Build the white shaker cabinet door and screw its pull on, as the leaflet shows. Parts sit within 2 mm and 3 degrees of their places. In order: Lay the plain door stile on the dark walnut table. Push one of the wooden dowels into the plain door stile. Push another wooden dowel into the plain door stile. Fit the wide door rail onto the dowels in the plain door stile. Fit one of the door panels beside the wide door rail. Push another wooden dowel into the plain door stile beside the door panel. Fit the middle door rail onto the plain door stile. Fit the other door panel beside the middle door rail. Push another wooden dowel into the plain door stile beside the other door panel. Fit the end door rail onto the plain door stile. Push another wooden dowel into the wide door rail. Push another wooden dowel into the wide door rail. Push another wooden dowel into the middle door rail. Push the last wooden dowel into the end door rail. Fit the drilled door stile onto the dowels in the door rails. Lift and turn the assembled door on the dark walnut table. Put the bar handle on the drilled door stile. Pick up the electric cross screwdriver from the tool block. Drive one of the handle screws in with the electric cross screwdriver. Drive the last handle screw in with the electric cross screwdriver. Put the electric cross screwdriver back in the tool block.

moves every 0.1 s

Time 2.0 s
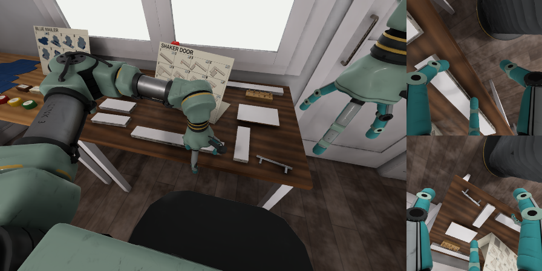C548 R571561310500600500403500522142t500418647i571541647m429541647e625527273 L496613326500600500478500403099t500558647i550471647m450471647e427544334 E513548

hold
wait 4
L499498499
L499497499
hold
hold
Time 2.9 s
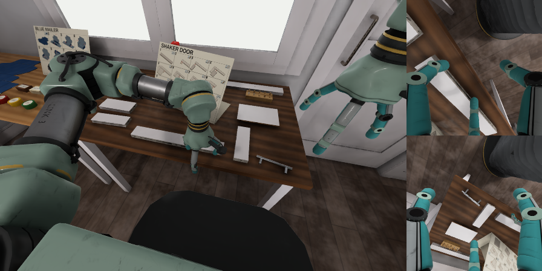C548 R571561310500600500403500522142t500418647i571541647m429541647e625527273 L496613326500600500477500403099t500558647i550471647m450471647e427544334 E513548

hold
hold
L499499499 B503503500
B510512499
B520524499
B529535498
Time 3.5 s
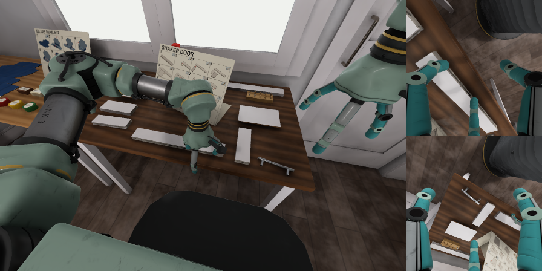C548 R571561311499600500403499522142t500418647i571541647m429541647e623527275 L495613327499600500477500403099t500558647i550471647m450471647e425544336 E513548

B536543498
B540547498
B540547498
L502497496501500500500 B537544498
B531537498
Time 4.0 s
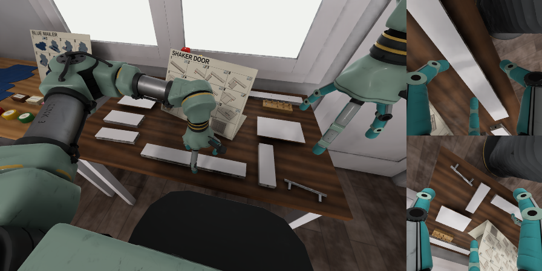C548 R571561310500600499403500522142t500418647i571541647m429541647e626527272 L496613326500600499477499403099t500558647i550471647m450471647e428544333 E513548

R501498495 L501497496 B523527499
B512514500
hold
hold
hold
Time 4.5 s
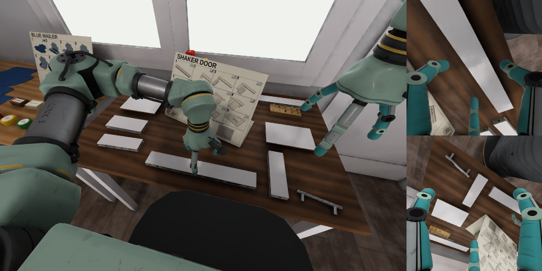C548 R572561309500600500403500522142t500418647i571541647m429541647e626527272 L496613325500600500477500403099t500558647i550471647m450471647e428544334 E513548

hold
hold
hold
hold
hold
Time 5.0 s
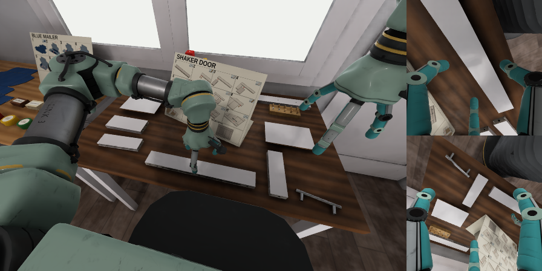C548 R571561310500600500403500522142t500418647i571541647m429541647e625527272 L496613326500600500477500403099t500558647i550471647m450471647e427544334 E513548

hold
hold
hold
hold
L499500500
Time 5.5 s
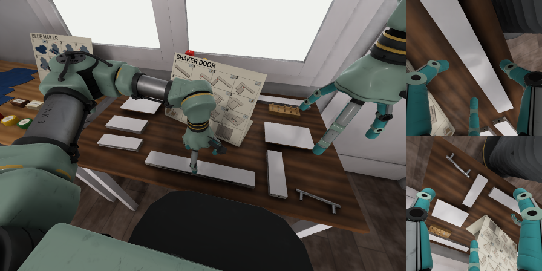C548 R571561310500600500403500522142t500418647i571541647m429541647e625527273 L496613326500600500477500403099t500558647i550471647m450471647e427544334 E513548

hold
hold
L500500500
L500501500
L500508499
L499517499
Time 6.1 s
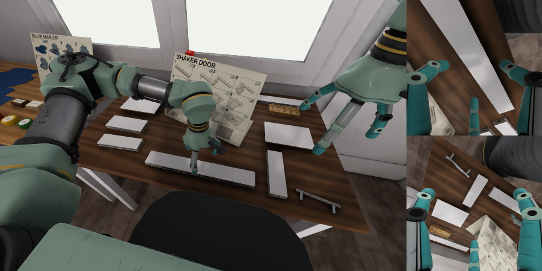C548 R571561310500600500403500522142t500418647i571541647m429541647e625527273 L496614327500600500477500403099t500558647i550471647m450471647e427544334 E513548

L499529499
L499537499
L499536499
L499529498
L499517499
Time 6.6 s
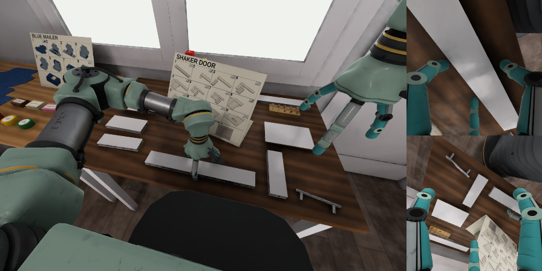C548 R571561310500600500403500522142t500418647i571541647m429541647e625527273 L496627326500600500477500403099t500558647i550471647m450471647e428553335 E513548

hold
hold
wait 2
Lt500494500i497502500m503502500
hold
Li496502500m504502500
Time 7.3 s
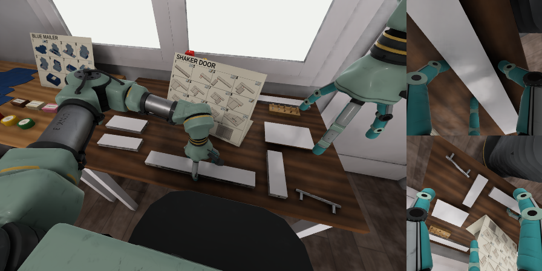C548 R571561310500600500403500522142t500418647i571541647m429541647e625527273 L496629327500600500477500403094t500554647i548472647m452472647e428554335 E513548

Li496502500m504502500
Lt500499500i496502500m504502500
Lt500504500i496502500m504502500
Li496503500m504502500
Li496503500m504503500
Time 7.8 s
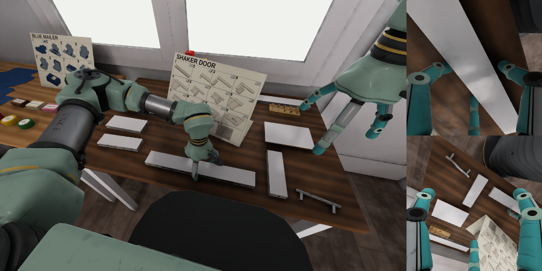C548 R571561310500600500403500522142t500418647i571541647m429541647e625527273 L496629327500600500477500403085t500556647i542476647m459476647e428554335 E513548

Li496503500m504503500
Li496503500m504503500
Li496503500m504503500
Li495503500m505503500
hold
Li495503500m505503500
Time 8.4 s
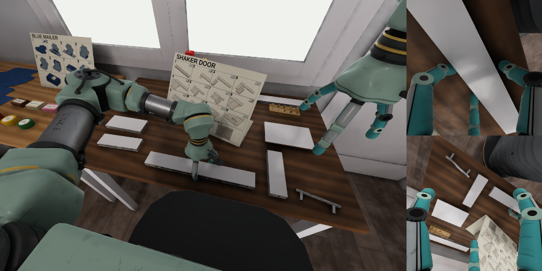C548 R571561310500600500403500522142t500418647i571541647m429541647e625527273 L496629327500600500477500403077t500556647i536479647m464479647e428554335 E513548

Li495503500m505503500
Li495503500m500500499
Li495503500
Li495503500
Li494504499m499500500
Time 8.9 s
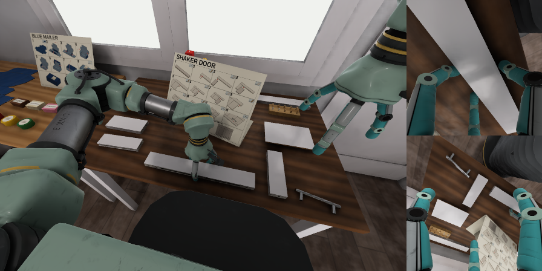C548 R571561310500600500403500522142t500418647i571541647m429541647e625527273 L496629327500600500477500403072t500556647i530482647m465480646e428554335 E513548

Li494504499
Li494504499
hold
Li495503500
Li496503500
Li495503500
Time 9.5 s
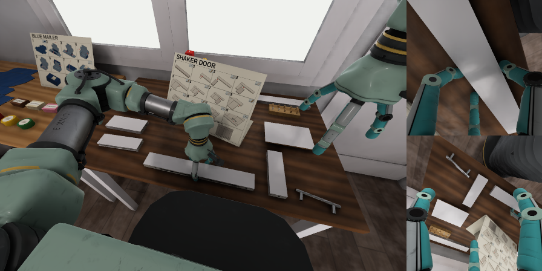C548 R571561310500600500403500522142t500418647i571541647m429541647e625527273 L496629327500600500477500403067t500557647i524485647m465480646e428554335 E513548

Li495504499
Li495504499
Li495504499
Li495504499
Li495504499
Li495504499
Li495504499
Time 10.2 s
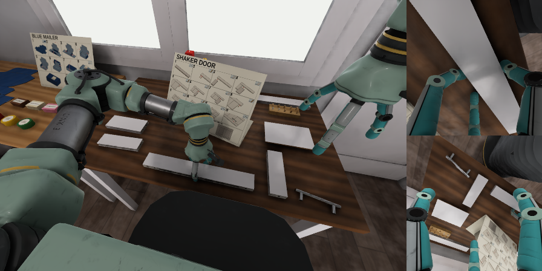C548 R571561310500600500403500522142t500418647i571541647m429541647e625527273 L496629327500600500477500403064t500558647i518488647m465480646e428554335 E513548

Li495505499
Li495505499
Li494505499
Li494505499
Li494506499
Li493506498
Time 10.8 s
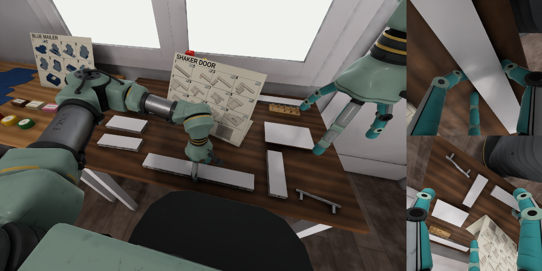C548 R571561310500600500403500522142t500418647i571541647m429541647e625527273 L496629327500600500477500403062t500559647i514490649m465480646e428554335 E513548

Li493507498
Li492507498
hold
Li492507498
Lt500491500i491508494m506503499
Lt500480499i480514486m518510495
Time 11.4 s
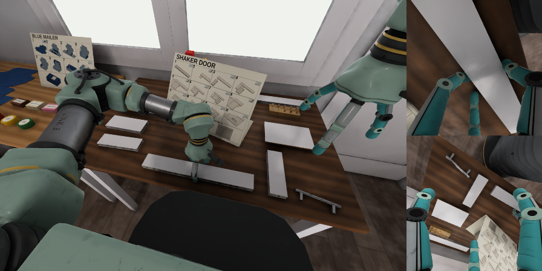C548 R571561310500600500403500522142t500418647i571541647m429541647e625527273 L496629326500600500477500403056t500559646i509491649m468481646e428554335 E513548

Lt500471497i472520476m528516489
Lt500470496i472522475m525514489
L500498499t500469495i475525477m517510492
Lt500468494i484525483m512508494
Lt500469495
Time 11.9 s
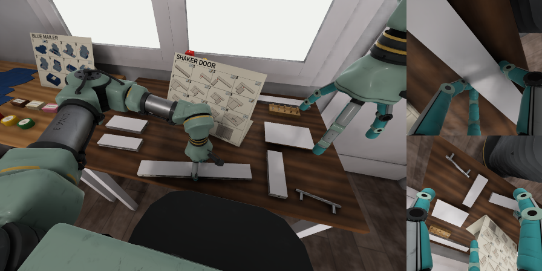C548 R571561310500600500403500522142t500418647i571541647m429541647e625527273 L496629326500600500477500403042t500555646i495488644m484490641e428554335 E513548

Li485526482
hold
Li486527481
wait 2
Li486528481
Rt500504500i497498500m503498500 L499497499
Rt500512500i490494500m510494500 L499491499i487529481
Ri490494500m510494500 L499483499
Rt500510499i491495499m509495499 L500468500500499499500
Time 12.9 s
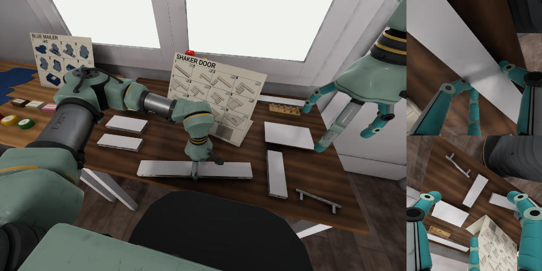C548 R571561310500600500403500522124t500430647i561535647m439535647e625527273 L496626326500600500477500403041t500555646i495489644m484490641e428553334 E513548

Rt500506500i491495500m509495500 L499456501499497498500i488530481m513508493
Rt500505500i490495500m510495500 L498449504498490495500
Rt500505500i490494500m510494500 L497449507496482492500
Rt500506500i490494500m510494500 L496454510495476489500i488531481
Rt500508500i490494500m510494500 L496458511494474488500
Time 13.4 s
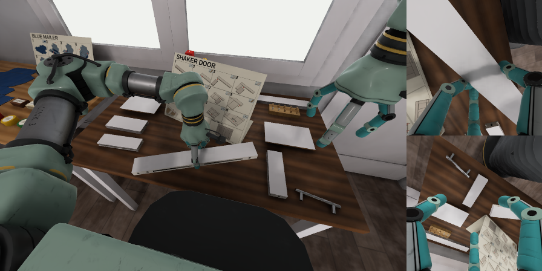C548 R571561310500600500403500522096t500439647i547527647m453527647e625527273 L496608329509600498495498400041t500555646i496489644m484490641e421545333 E513548

Rt500508500i490494500m510494500 L495461511493473488500
Rt500509500i490494500m510494500 L496463511492473488500i489531482
Rt500509500i490494500m510494500 L496463512491473488500
Rt500509500i489494500m511494500 L496463512491474489500
Rt500511500i491495500m509495500 L496463512490474489500i490532482
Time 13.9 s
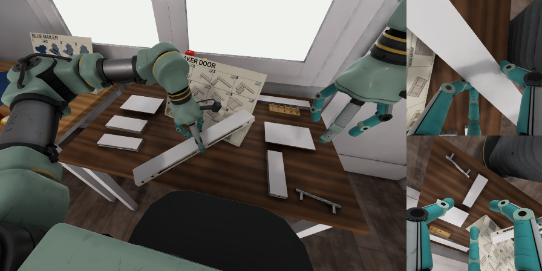C548 R571561310500600500403500522064t500453647i532518647m468518647e625527273 L495594334527596494530485406041t500555646i496489645m485490641e410545328 E513548

R498498499t500512500i495497500m505497500 L496463511489474489500
R490496503501500503500t500512500i497498500m503498500 L496463511487474489500
R479493509502500507500t500502499i496498499m504498499 L496463511486475489500
R463489518503500513500t500508497i486492495m514492495 L496463511486475489500
R449486526504500517500t500502499i498499499m502499499 L496463512485476490500t499469494i491533482m511507493
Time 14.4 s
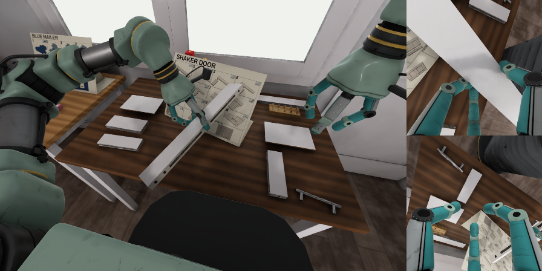C548 R564559314492600502403492522038t500466645i521512645m479512645e623528276 L494580338544589490556464426040t500556646i496489645m485490641e403545325 E513548

R438483531505500521500t500511498i491495496m509495496 L496463511484476490500
R431482534506500523500t500500502i507504503m493504503 L496463512483477490500
R429481535506500525500t500500501i501500501m499500501 L496463511482477490500
R428481535506500525500t500498502i507504503m493504503 L497463511482478490500
R429480535506500525500 L497463510481479491500
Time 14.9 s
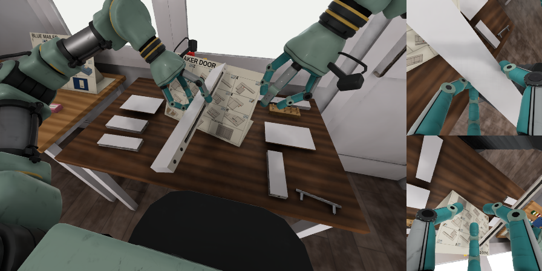C548 R537552328462592508410461520042t500469647i524514646m476514646e610536291 L493566343559580486569442457040t500556646i497490645m485490641e400545322 E513548

R429481535506500525500 L497464510481480491500t499469495i492533483m512508494
R430481535506501525500i502501500m498501500 L497469508483483493500
R433482533506501524500 L498476506487487494500
R444485527505501520500e460526523 L499484503492492496500
R457488520504500516500e467523517 L500491501
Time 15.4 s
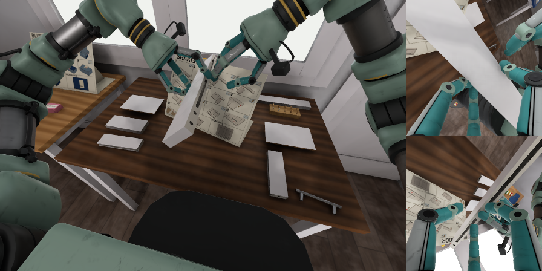C548 R510545341436576514426435518046t500469647i527515647m473515647e594545303 L492557346568571484569430483039t500556646i498490646m486490642e399545321 E513548

R474492512503500510500
hold
hold
hold
hold
hold
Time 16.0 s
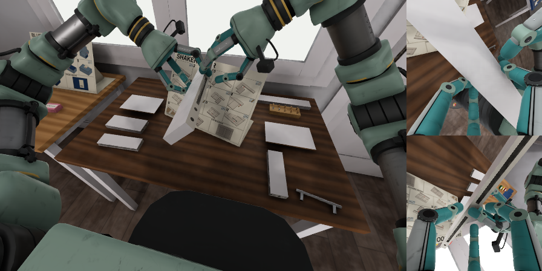C548 R505543343431571516431430516046t500469647i527515647m473515647e588549306 L492556346569571484569429484039t500556646i498490646m487490642e399545321 E513548

hold
hold
R502498497 L502498498
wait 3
L501498498
hold
hold
R499500498498498502500
